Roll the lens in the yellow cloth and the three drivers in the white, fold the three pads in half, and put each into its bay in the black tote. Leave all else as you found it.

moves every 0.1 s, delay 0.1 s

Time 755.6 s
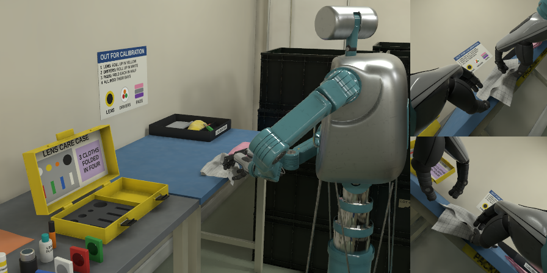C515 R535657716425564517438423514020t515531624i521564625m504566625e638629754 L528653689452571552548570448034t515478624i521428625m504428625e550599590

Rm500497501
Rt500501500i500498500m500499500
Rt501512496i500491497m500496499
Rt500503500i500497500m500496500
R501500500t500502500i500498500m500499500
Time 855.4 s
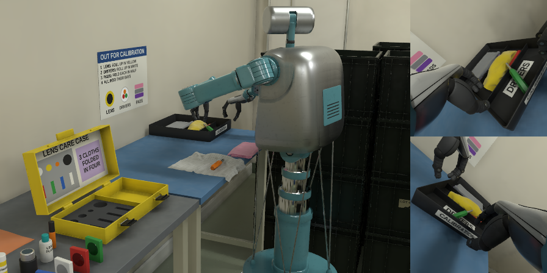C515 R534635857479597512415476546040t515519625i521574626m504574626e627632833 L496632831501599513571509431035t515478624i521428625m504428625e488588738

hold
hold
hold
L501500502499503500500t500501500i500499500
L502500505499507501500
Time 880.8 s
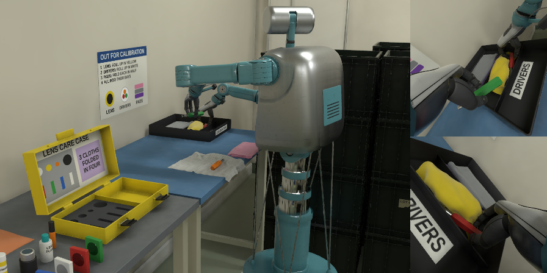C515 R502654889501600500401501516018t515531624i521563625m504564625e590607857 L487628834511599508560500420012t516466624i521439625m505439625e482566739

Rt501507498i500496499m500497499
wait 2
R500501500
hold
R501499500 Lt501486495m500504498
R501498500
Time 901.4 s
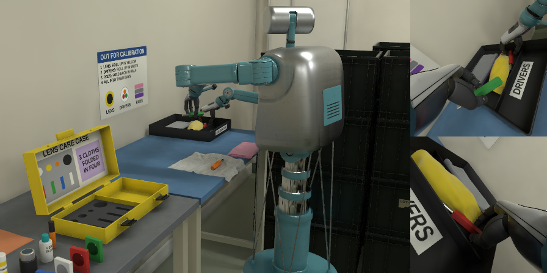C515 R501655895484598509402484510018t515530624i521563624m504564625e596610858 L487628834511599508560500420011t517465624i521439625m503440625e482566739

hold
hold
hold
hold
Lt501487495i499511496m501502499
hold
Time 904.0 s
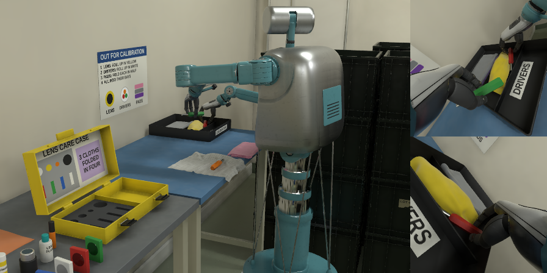C515 R502651895481598509403480512018t515531624i521563624m504564625e599612859 L487628834511599508560500420010t516465624i522440625m504440625e482566739

hold
R500498500t501508498m500496499 Lt501490497
R500498500t501509498i499496499
Rt501510497i499495499
R500500500500501500500
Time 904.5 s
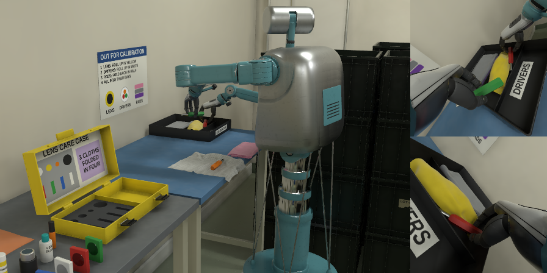C515 R502650895481598509403480512017t515532624i521562624m504564625e599612859 L487628834511599508560500420010t516465624i522440625m504440625e482566739

Rm500495498
R500500499
Ri500494498
Rt502512497i500493498m500494498
Rt503521493i500487496m500491497
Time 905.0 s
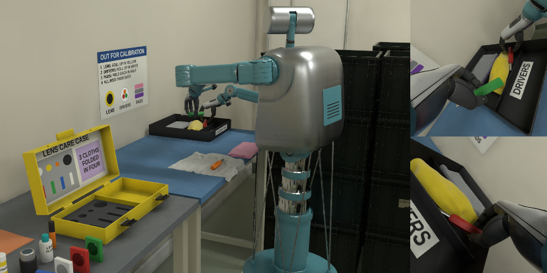C515 R502650895481598510403479512017t515532624i521562625m504564625e600612859 L487628834511599508560500420010t516465624i522440625m504440625e482566739

Rt503526490i500485494m501490496
Ri499484494m501489496
Rt503526490
hold
R500499500
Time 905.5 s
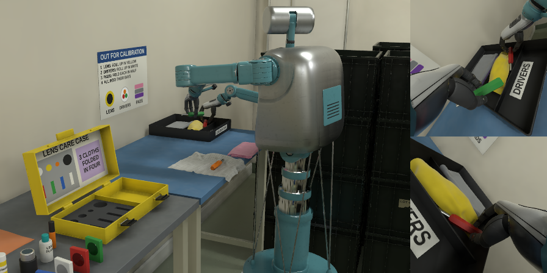C515 R502650895481598510403480512015t515532624i520561624m504563625e600612858 L487628834511599508560500420010t516465624i522440625m504440625e482566739

R500498500
R500497500t503525490i500486495m500490496
R501496500499500500500
R501495499t503524491i500487495m500491496
R500495499499501501500
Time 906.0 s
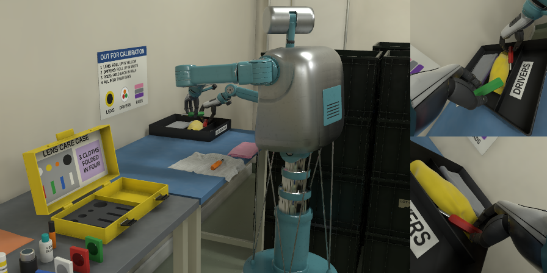C515 R503648895481598509403480513015t515532624i521561625m504563625e600612859 L487628834511599508560500420010t516465624i522440625m504440625e482566739

R500495499
R500495499t503523491
R500494499499501500500
R500494499i499487496
R500494499t502522492
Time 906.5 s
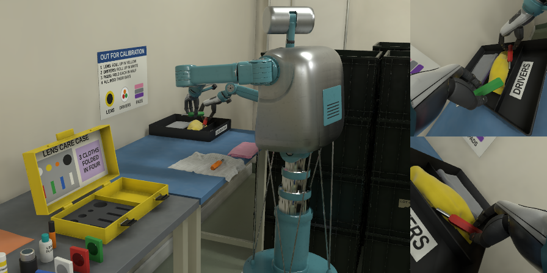C515 R503646894480598508403479514015t515532624i521561624m504563625e600612859 L487628834511599508560500420010t516465624i522440625m504440625e482566739

R501495499
R501495499499501500500
R501496499
R500496500
R500497500t502521492i500488495m501492497
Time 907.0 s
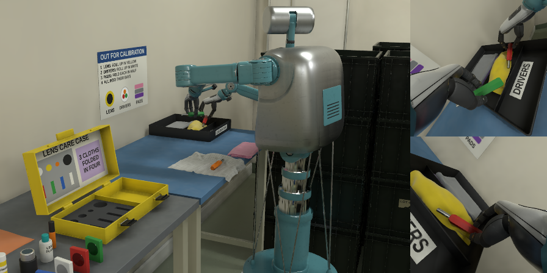C515 R503643894480598507403479515015t515532624i521561625m504563625e600612859 L487628834511599508560500420010t516465624i522440625m504440625e482566739

R500497500499500500500
Rt501520493
R500499500t501521493
Rt502522492
hold
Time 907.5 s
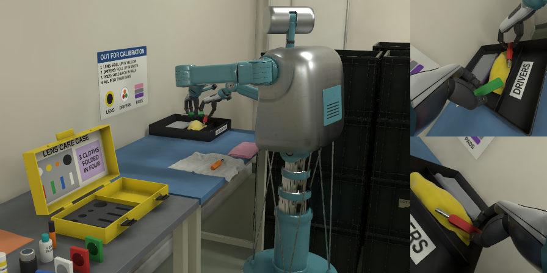C515 R503642894480598506403479516015t515532624i522561624m505563625e600611860 L487628834511599508560500420010t516465624i522440625m504440625e482566739

hold
R500498499500501500500
R500496499
R500495499499502499500
R500494499499503499500 Lt502490497
R500493498499503499500
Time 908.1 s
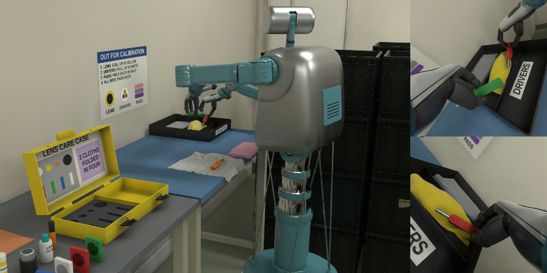C515 R503641893481598506404480517015t515532624i522561624m505563625e600611859 L487628834511599508560500420010t516465624i522440625m504440625e482566739

R501492498498503499500
R500491498498504499500
R500491498498504499500
R500491498499504499500
R501491498499504499500
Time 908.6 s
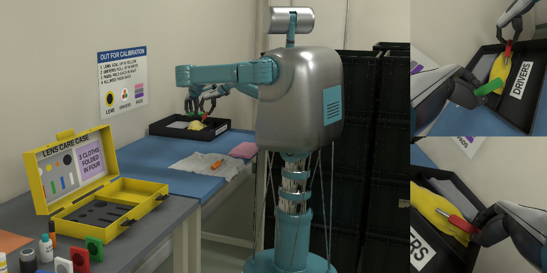C515 R503637892483598505405482524015t515532624i522561624m505563625e599611859 L487628834511599508560500420010t516465624i522440625m505440625e482566739

R501491498498504499500
R500491498498503499500
R500492498499503499500
R500493498499503499500
R500494498498503500500
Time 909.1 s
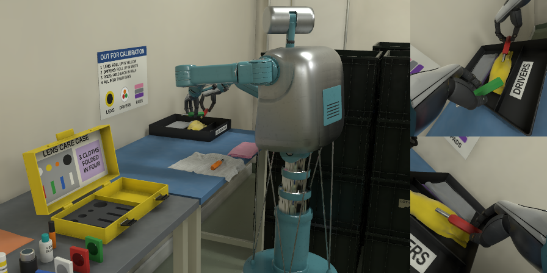C515 R503632891485599503406485531015t515532624i522561624m505563625e598610859 L487628834511599508560500420010t516465624i522440625m505440625e482566739

R500494499499503500500
R501495499499502499500
R500496499
hold
hold
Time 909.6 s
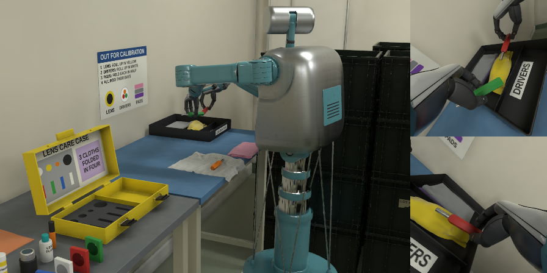C515 R504629891486599502407486535015t515532624i522561624m505563625e596609859 L487628834511599508560500420010t516465624i522440625m505440625e482566739

hold
B498502501
B492507505
B484513510
R501498497 B475520515
B467526520
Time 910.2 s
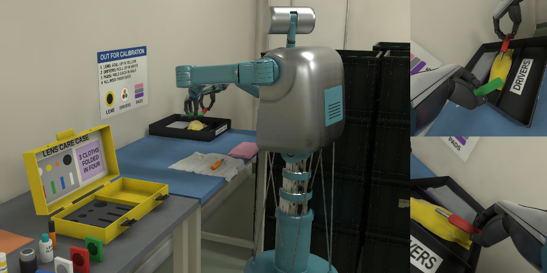C515 R502630885486599501407487534015t515532624i522561624m505563625e596609855 L487628828511599508561500421010t516465624i522440625m505440625e484567733

B461532524
B456535526
B452538528
B450539530
B450539531
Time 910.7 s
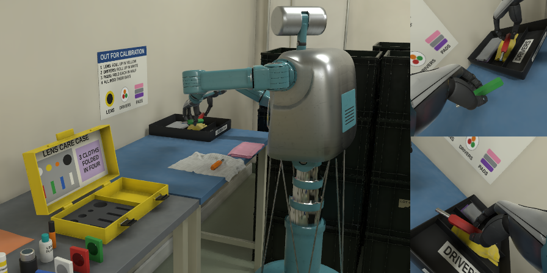C515 R498630846486599500404487525015t515532624i522561624m505563625e594610825 L488628788510599509568500427010t516465624i522440625m505440625e494566693

B451539530
B454537528
B458533525
B464529522
B470524518
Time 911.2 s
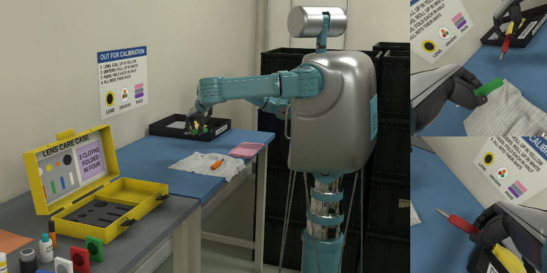C515 R498629801486599499402486514015t515532624i522561624m505563625e595610791 L494628742509599511576500435010t516465624i522440625m505440625e510567649

B477518514
B486512509
B495505504
hold
hold
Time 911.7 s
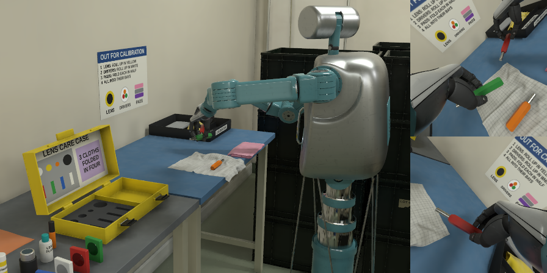C515 R499629782486599498401486509015t515532624i522561624m505563625e597610777 L498628723508599511579500439010t516465624i522440625m505440625e519567630

hold
hold
hold
hold
hold
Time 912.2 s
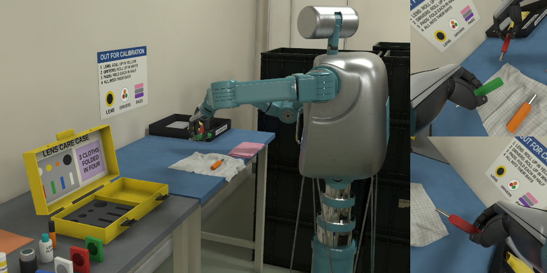C515 R499629783486599498401486510015t515532624i522561624m505563625e597610777 L498628723508599511579500439010t516465624i522440625m505440625e519566631

hold
R502500500t503522492 L502502501499499500500
R504501500499501500500 L503504503499498500500
R506502499 L505506504498498499500
R507501499499501500500 L505507504498498499500
R508502499 L506508505497497499500
